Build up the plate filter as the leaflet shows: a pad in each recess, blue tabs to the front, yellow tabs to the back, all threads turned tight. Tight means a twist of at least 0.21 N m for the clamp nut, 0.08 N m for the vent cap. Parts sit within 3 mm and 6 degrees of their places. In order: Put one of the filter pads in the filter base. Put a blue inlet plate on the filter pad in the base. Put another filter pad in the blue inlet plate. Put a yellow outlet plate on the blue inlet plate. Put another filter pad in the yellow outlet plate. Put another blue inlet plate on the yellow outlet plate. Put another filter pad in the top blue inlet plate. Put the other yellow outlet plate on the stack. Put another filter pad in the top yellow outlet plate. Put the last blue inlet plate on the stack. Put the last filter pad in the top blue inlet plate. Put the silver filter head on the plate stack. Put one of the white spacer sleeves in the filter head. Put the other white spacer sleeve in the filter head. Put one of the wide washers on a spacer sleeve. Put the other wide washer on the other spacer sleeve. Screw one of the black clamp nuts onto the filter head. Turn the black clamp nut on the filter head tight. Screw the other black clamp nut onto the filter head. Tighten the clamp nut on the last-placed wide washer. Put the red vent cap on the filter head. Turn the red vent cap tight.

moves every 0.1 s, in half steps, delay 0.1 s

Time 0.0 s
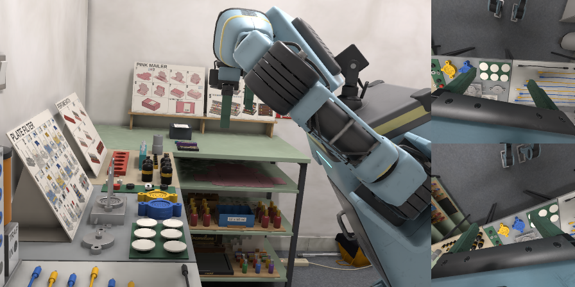C512 R527538574500600500497500400110e574500633 L509542507500600501498501400110e528509436

hold
B501499501
B504495502
B508489504
B512484507
B516479510
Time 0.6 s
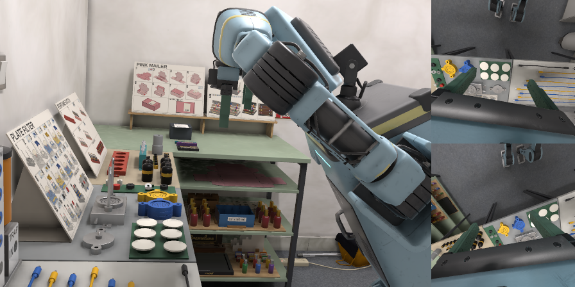C512 R526537575499600500498500400110e572500635 L507542508500600501498501400110e527509437

B519475511
B522472513
B524469514
B526466515
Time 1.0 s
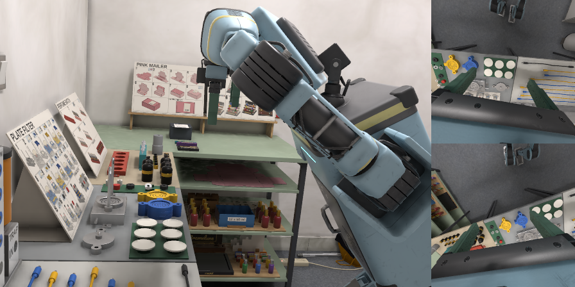C512 R516537583499600500501500400110e560500644 L500542515500600501502501400110e522509445

B528465516
B529464516
B529463517
B528464517
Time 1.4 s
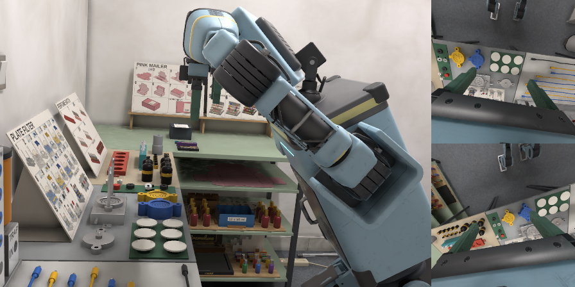C512 R503538592500600500505500400110e542500656 L490542524500600501506501400110e514509456

B527465516
B525467514
B523470513
B521474512
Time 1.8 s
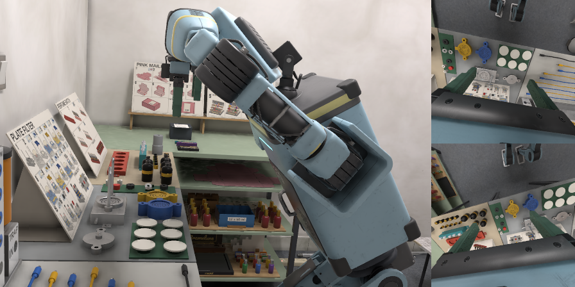C512 R486538604500600500511500401110e524500668 L476542534500600501511501401110e505509466

B518477511
B514481509
B510486506
B506492503
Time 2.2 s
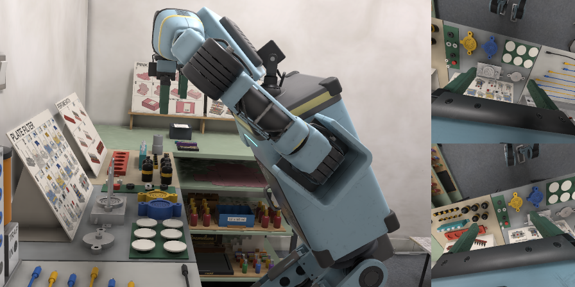C512 R475538610500600500514500401110e512500675 L468542540500600501514501401110e499509473

hold
hold
hold
hold
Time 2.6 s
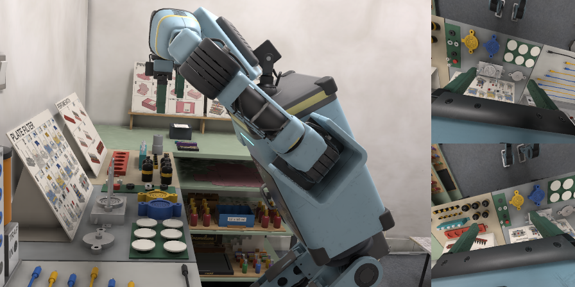C512 R473538611500600500514500401110e509500677 L466542541500600501515501401110e498509474

hold
hold
hold
hold
R500500503
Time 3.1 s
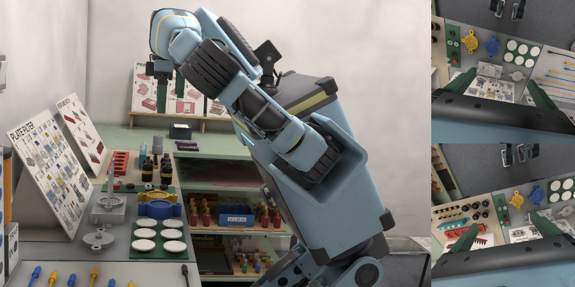C512 R474538611500600500514500401110e509500677 L466542541500600501515501401110e498509474

R499500506500502500500
R498498511500504503500
R496498518500506503500e514500509
R496498525500508503500e519500513
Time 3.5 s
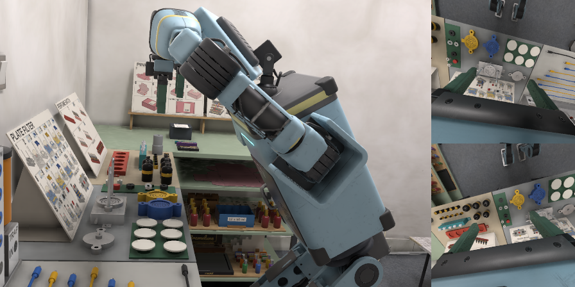C512 R473537612499600500513500401110e510500677 L466542541500600501515501401110e498509474

R495498531500510503500e522504516
R494498536498514504500e524508520
R493498542498516504500e529510523
R496498545498516504500e531510527
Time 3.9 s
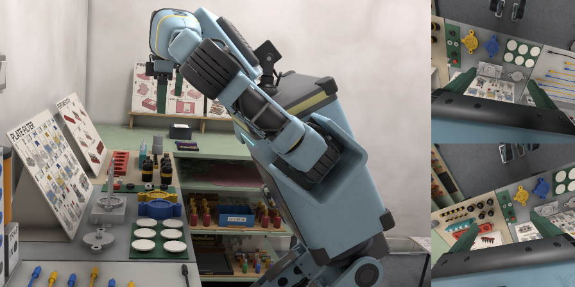C512 R472537618497600499505499400110e515501681 L466542541500600501515501401110e498510474

R496500550498516504500e533514528
R497502554495516504500e537518530
R498506558495518504500e539524534
R499508560492520503500e539528534
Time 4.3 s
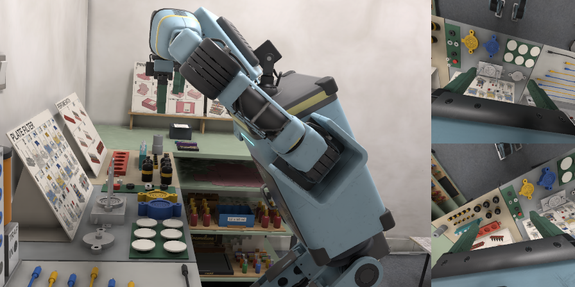C512 R471537630493600496492495400110e522504687 L466542541500600501515501401110e498510474

R502512560492520503500e537532535
R503516559491518501500e536536533
R504522556490516500500e533542533
R504526554490516500500e529548533
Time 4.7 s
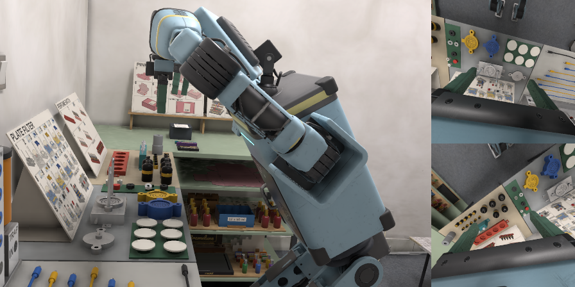C512 R472541643491599490478488403110e530511695 L466542541500600501515501401110e498509474

R503530549490514500500e526552533
R503536542489512498500e522556531
R503542535488510497500e517558527
R501544526486508498500e509560523
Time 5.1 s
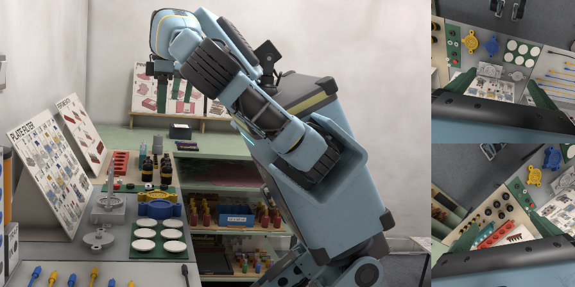C512 R472548653491598482469480407110e535523702 L466542541500600501515501401110e498510474

R497546517486506498500e502562520
R496548508486502495500e492560516
R493548500489500495500e485562513
R490548490489496495500e477560509
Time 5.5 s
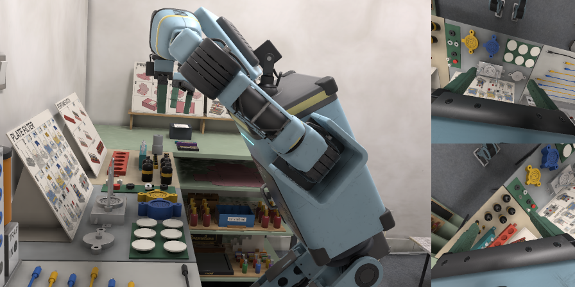C512 R472558656493596472465472411110e536536707 L466542541500600501515501401110e498510474

R490546480491492494500e469556505
R487544472492490496500e462552502
R487542465495490496500e459548498
R486536461496488498500e455540493
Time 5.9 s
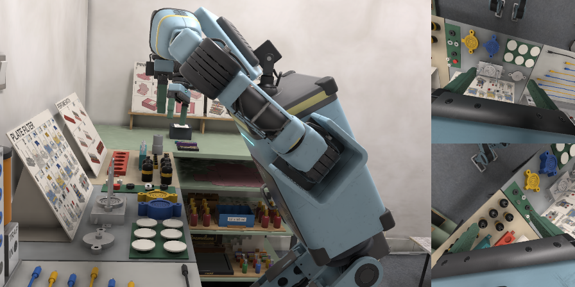C512 R469567652497594466469467411110e530549708 L466542541500600501515501401110e498509474

R487532455499486498500e450534489 Le500500500
R486528453502484499500e447524489
R488524449504482499500e440516482
R488522449504482499500e444510481
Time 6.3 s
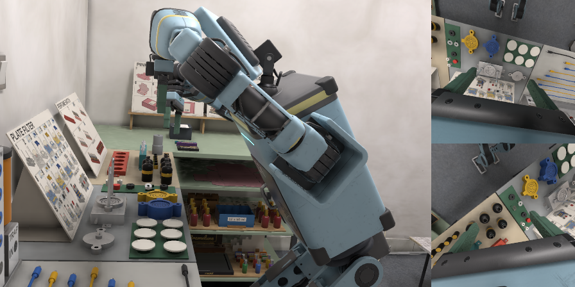C512 R466574641503594466479467408110e519556706 L466542541500600501515501401110e498509474

R491516453506482501500e449506480
R492512454508482501500e450494479
R494512455511484502500e452490478
R495510459512486503500e452488475
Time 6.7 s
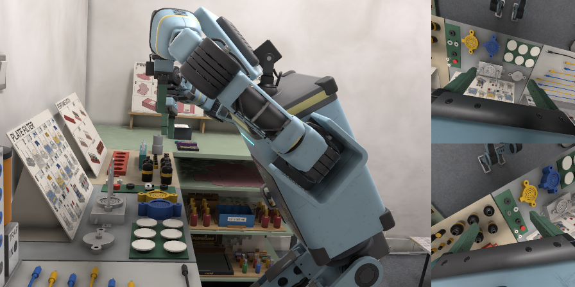C512 R464577631506596472492473404110e508557701 L466541541500600501515501401110e498509474

R496508464512486503500e459486478
R495504469512486506500e464480477
R496504474512486506500e469476478 Le500498500
R498504477512488503500e470476479
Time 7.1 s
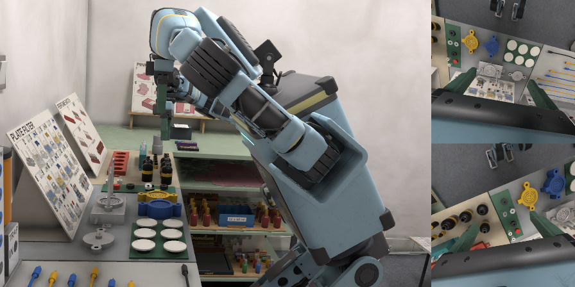C512 R463579624506598481501481402110e499553696 L466541541500600501515501401110e498509474

R498502480512490503500e473476480
R498502484514492505500e479476481 Le501496502
R498502487511492505500e484476484
R497500490510494503500e485482486
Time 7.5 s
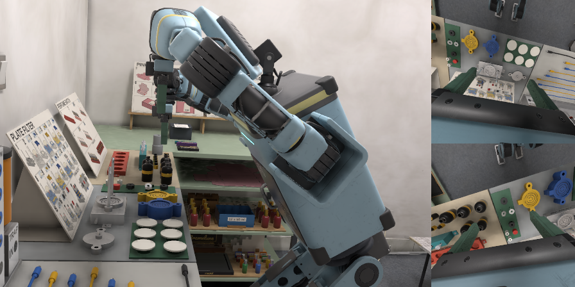C512 R463580620503600493510492401110e493548691 L466542541500600501515501401110e498509474

R497498492508496504500e488482487
R498500494508496504500e491486491
R499500496505496504500
R500500497504498502500
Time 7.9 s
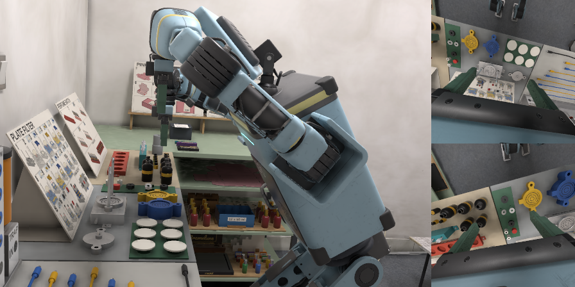C512 R462580618500600499514499401110e490544689 L466542541500600501515501401110e498509474

hold
hold
hold
R500508500500500500491 L500528493500490500460
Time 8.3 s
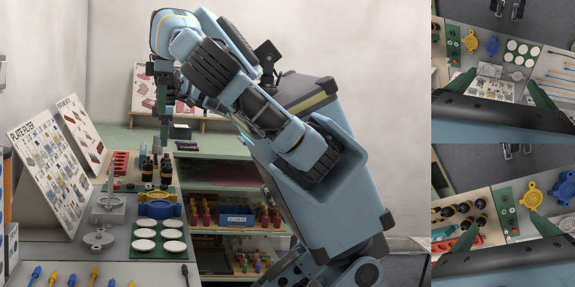C512 R462579618500600500514500401110e490544688 L466542541500600501515501401110e498509474

R500518500 L498558484500480500460
R500524500 L499582471500474500460
R500526497500498500500 L499592461500474500500
R501528484e493502493 L498600457500476500500e503542449
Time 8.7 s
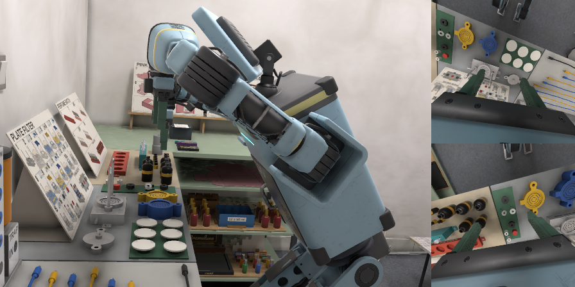C512 R462583618500600500515500401101e490545688 L466555537499600500529501404069e498514469

R504532468 L498604457500476500500e503542453
R508532443 L500606456500474500500e507544451
R512534420 L499606454500474500500e506546457
R511534409 L497604455500476500500e507548458
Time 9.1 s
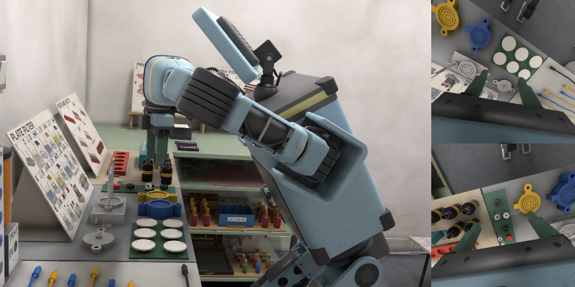C512 R463590609500600500515500401101e485546684 L466577527499600500547501412065e498523458

R511534406499500498500 L498602457500476500500e506552461
R512534407 L498600457500476500500e509548464
R512534407 L500596458500476500500e509544469
R512534407500498500500 L499584468500474500500e505540479
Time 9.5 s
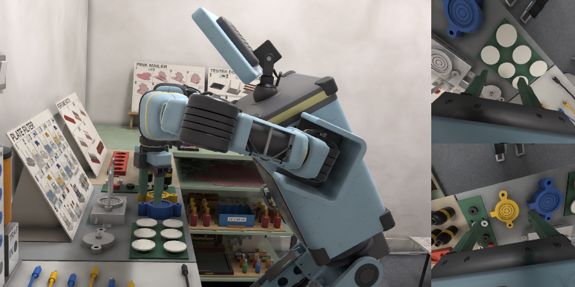C512 R466597591500600500515500401101e473547668 L466597519500600500560500420065e500534450

R512532407 L500568480500476500500e502532486
R512530407 L500538490500486500500
R510526414
R509524434 L500500500
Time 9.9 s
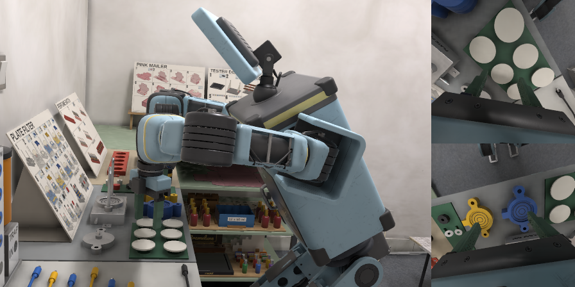C512 R468605569500600501516501401101e464549648 L466612514500600500572500431065e500540447

R506520457
R502510479
hold
hold
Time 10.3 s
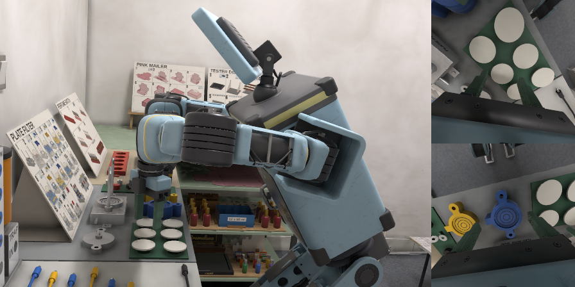C512 R470608560500600501516501401101e462552637 L466612514500600500572500431065e501540447

hold
R498526501 L497522500
R498550501501500502500 L496542498
R498544501 L496538498
R499520498 L499518498
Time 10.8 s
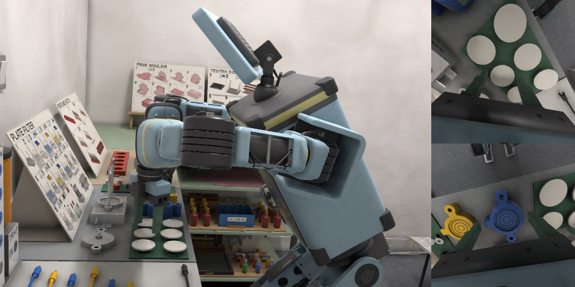C512 R469611561500600500516500401101e461555637 L465615514500600500572500431065e500543447

L500506500
R501502502
hold
R500500500500500500479 L500500500500500500487
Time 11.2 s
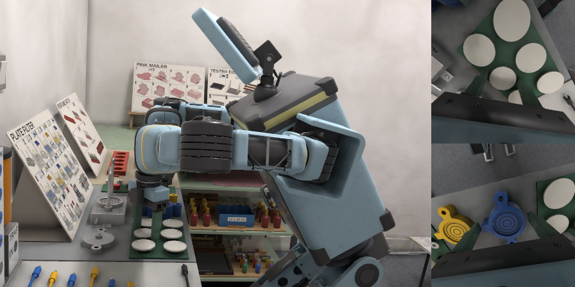C512 R469616560499600501516501401101e461556637 L465618514500600500572500431065e499544447

R500500500
hold
hold
hold
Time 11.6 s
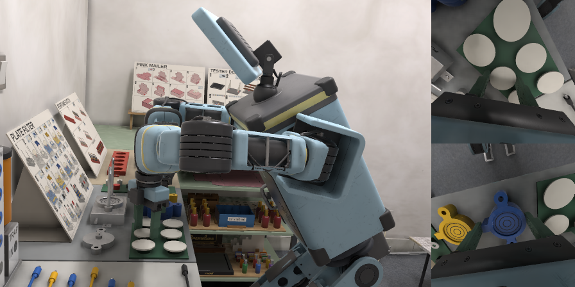C512 R469616561499600501516501401090e461556637 L465618514500600500572500431055e499544447

hold
R500454500e501466502
R499416498500506500500
R499432498500544500500
R500476500500586500500
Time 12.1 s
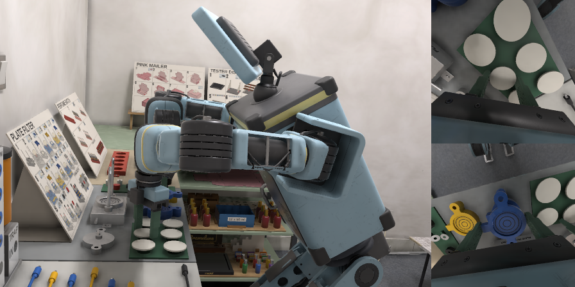C512 R469607560499600501514501401090e462550637 L465618514500600500572500431055e499544447

R500496500500608500500
R500500500500610500500e501486502
R500500500500610500500
R501496502500604500500 L500498500
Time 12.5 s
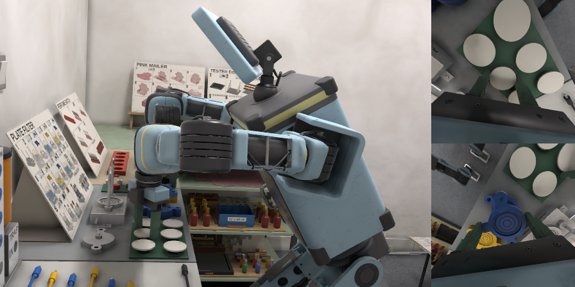C512 R469604560499600501438500422090e462547637 L465618514500600500572500431055e499544447

R504480512500574500500 L500490503
R507462527500542500500 L497480507500498500500
R515446548500526500500 L492472523500486500500
R522438565500524500500 L484470539500472500500
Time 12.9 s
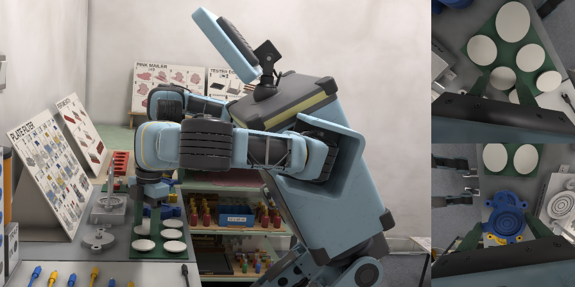C512 R470600563499600501409500458090e463544640 L465616514500600500572500431055e499543448

R524434574500524500500e528460573 L477468551500466500500
R524436571500522500500e533458570 L475466558500464500500
R520442555502522499500e527468552 L474466560500464500500
R514452537502522499500e521476532 L473468559500466500500
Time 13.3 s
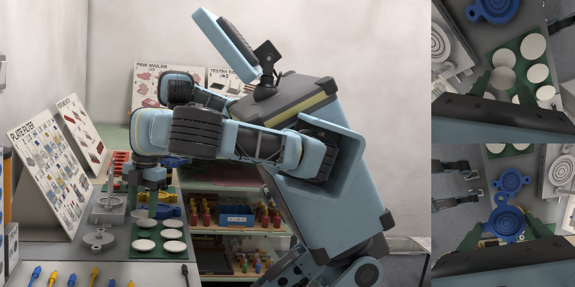C512 R476584579499600500403499476090e468536655 L460609526500600500588500453055e494540456

R506472518502514499500 L473472559500466500500
L473476559501466502500e478480558
L472482560501466502500
L473488559500464500500
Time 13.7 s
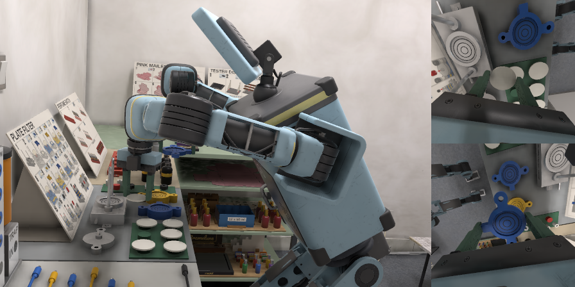C512 R477579583499600501401500485090e471533659 L454603539500600500597500477055e488536469

L476496559500464500500
L476500556500466503500
L480502544501466502500
L485502528500468500500
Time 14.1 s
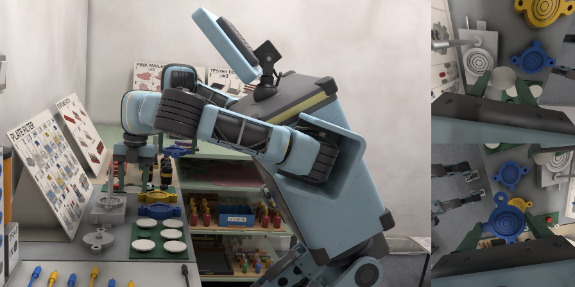C512 R477580583499600501401500484090e471533659 L449602551500600500600500503055e484535482

L494502512500480500500
hold
hold
hold
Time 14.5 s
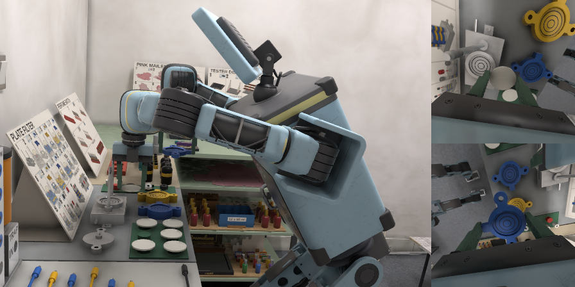C512 R477580583499600501401500484090e471533659 L447602553500600500599500515055e483535486

L476508498
L454516494
L440526492
L440530492
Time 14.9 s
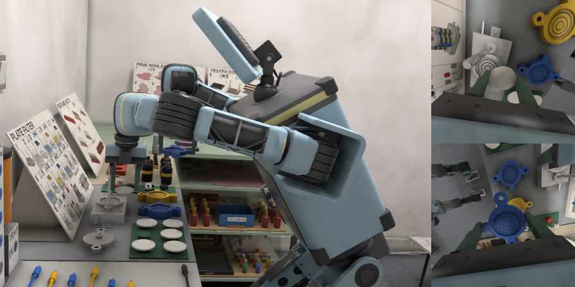C512 R477580583499600501401500484090e471533659 L441604553500600500599500515055e482537487

L457530494
L478522496
L492518499
L497514500
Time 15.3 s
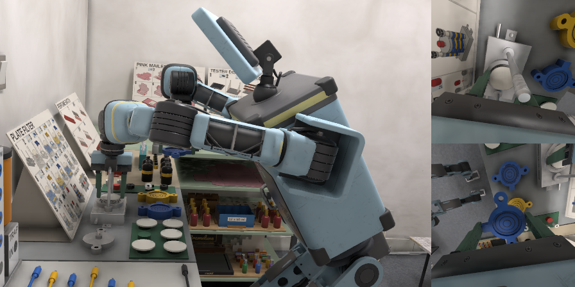C512 R477580583499600501401500484090e471533659 L433610551500600500599500515055e480543491

hold
hold
hold
L500500500500500500510
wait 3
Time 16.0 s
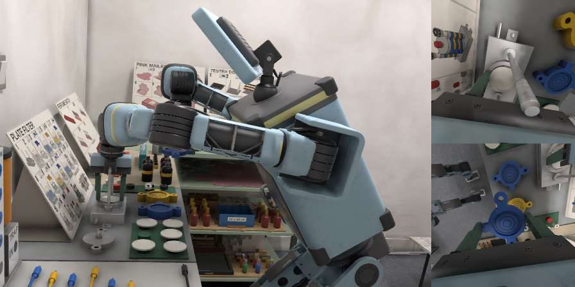C512 R477580583499600501401500484090e471533659 L433611551500600500599500515055e480544491

hold
hold
hold
hold
L500488500
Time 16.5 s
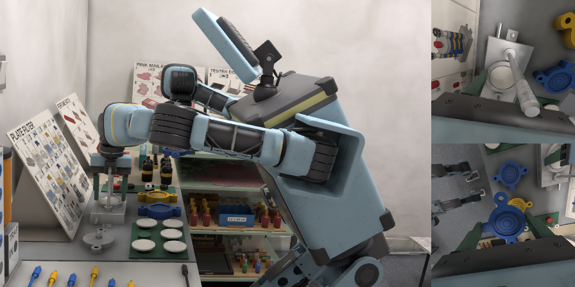C512 R477580583499600501401500484090e471533659 L433611551500600500599500515065e480544491

L500464500e504474502
L504450499500504500500
L508450497500514500500
L525466490500522500500
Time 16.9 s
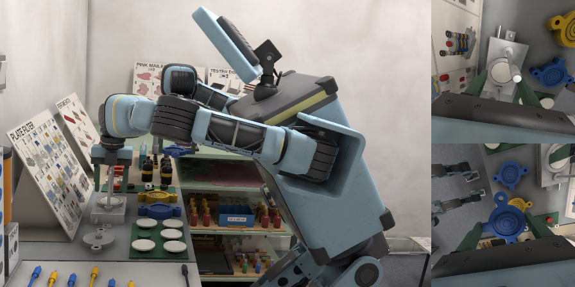C512 R477579583499600501401500484090e471533659 L433605551499600500599501514065e481540491

L552484480500524500500
L579502470500524500500
L596514463500522500500
L604522460500522497500
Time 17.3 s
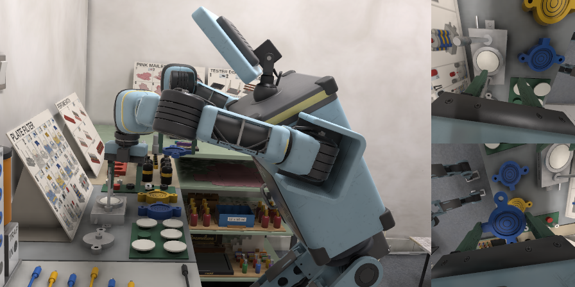C512 R477580583499600501401500484090e471533659 L446601546499600500600501495065e483536482

L606524458500522497500e527494431
L604528460499524498500e525496442
L605530461500524500500e526498447
R494498495 L590532467500522500500
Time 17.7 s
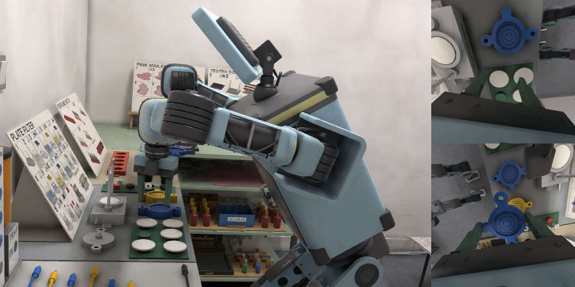C512 R477580583499600501401500484090e471533659 L466606539499600500598501480065e489534467

R482500486 L566528475499522498500
R466500470 L537522486500518497500
R447502454 L514510495
R434500442498502501500
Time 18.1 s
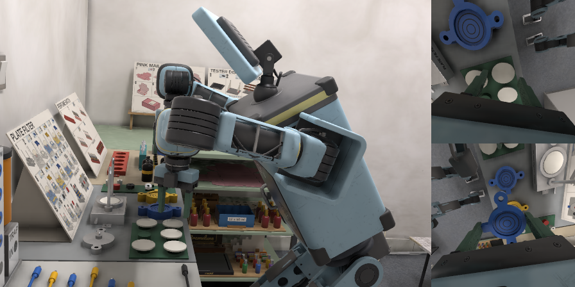C512 R473579580500600501401500484090e470533656 L481612534499600500594501465065e492536460

R431500439
R430500437
R428500438e488494435
R428500438e490496431
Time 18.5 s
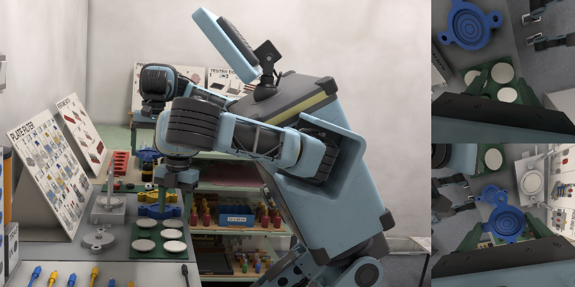C512 R457579565500600501401500485090e465535643 L481612534500600501593500464065e492536460

R432500440
R441500449
R456500463
R476500478
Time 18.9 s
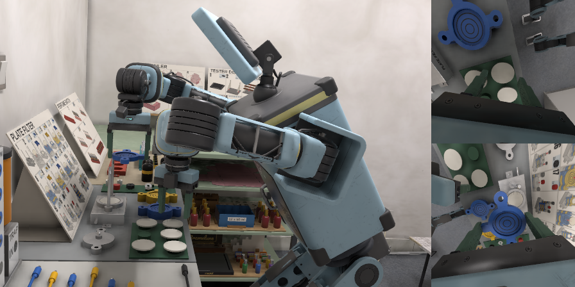C512 R444579553500600501401500485090e463535629 L481612534500600501593500464065e492536460

R491500491
hold
hold
hold
R482500496 L500520500
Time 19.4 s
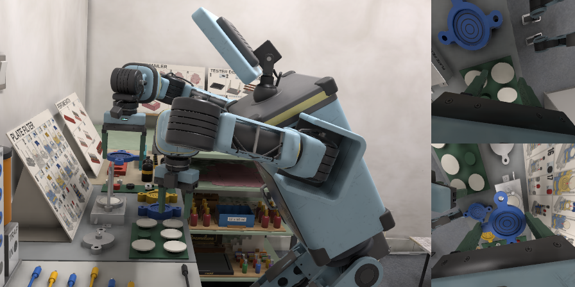C512 R442580551499600500401499485090e463535625 L481612534500600501593500464065e492536460

R465502493 L501536502498502501500
R469506495 L498532501
R483508497501500502500 L498518501500500500500
R494508499 L501508502
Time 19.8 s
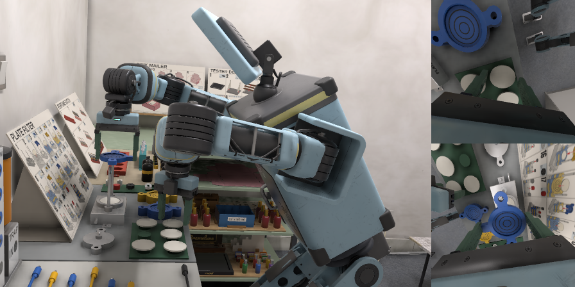C512 R436580550500600501401500485090e463536622 L481617534500600500593500463065e491539461

R499508498 L503502500500500500487
R500510500 L500500500
R500510500
hold
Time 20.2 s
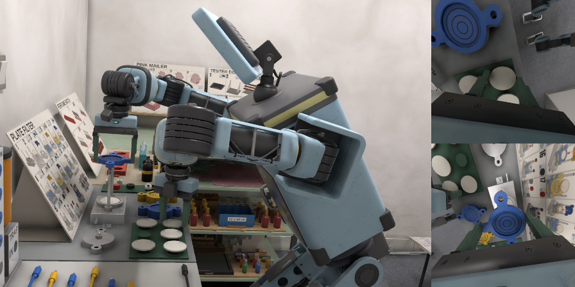C512 R436582550499600501401499485090e463537622 L481618534500600500593500464055e491540461

R500502500
L500500500500500500497
hold
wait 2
R500528500
